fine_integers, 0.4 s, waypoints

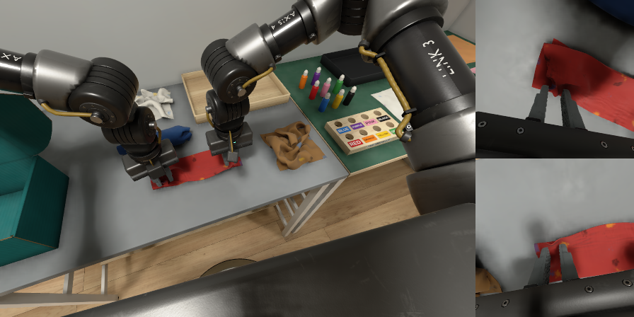R 447 -77 31, 0 0 -100, -11 99 0, 16. L 428 116 33, 0 0 -100, 29 -96 0, 22. Base. Head -14 55. Camera 120 -17 513, 56 -14 -82, -24 -97 0
44728,-7685,3134,1687,-31367,12,1636,42752,11602,3260,-31054,-4570,35,2175,0,0,0,-2435,9610

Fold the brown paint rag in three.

44891,-8339,3488,1678,-31363,32,2840,42643,12221,3563,-31050,-4590,39,2803,-11,0,-1,-2433,9609
